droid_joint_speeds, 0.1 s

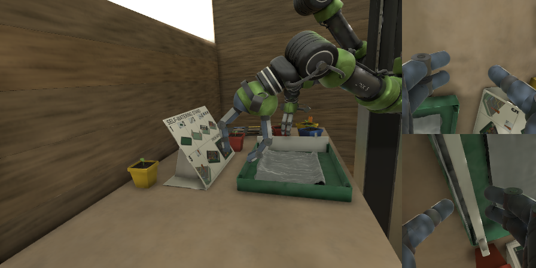R joints 1 -47 135 -27 -102 -53, 175 -262 96, 20 7 -98, 61 77 18, 32, tips 0 -25 145, 12 24 146, -12 24 146. L joints 12 -2 116 33 -64 141, 559 245 203, 33 -9 -94, 85 -41 34, 41, tips 0 29 145, 12 -28 147, -12 -28 147. Torso joints 736. Base. Camera 694 709 356, -11 -97 -22, -99 13 -9

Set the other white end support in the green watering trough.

[-0.22, 0.06, 0.04, -0.02, -0.16, 1.18, 0.74, 0.000, 0.000, 0.000, 0.000, 0.000, 0.000, 0.000, 0.000, 0.000, 0.00, 0.00, 0.00, 0.00, 0.00, 0.00, 0.68, 0.000, 0.000, 0.000, 0.000, 0.000, 0.000, 0.000, 0.000, 0.000, 0.000, 0.000, 0.000, 0.00]
